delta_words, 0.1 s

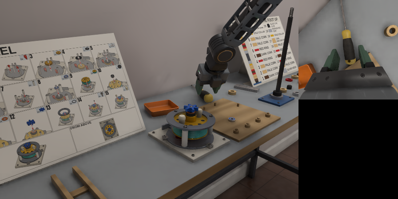R 208 321 931, -9 86 49, 98 0 18, 53. Base. Camera 1119, 0 36 93, 100 1 0

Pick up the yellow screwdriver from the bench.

R down 16 B500500500
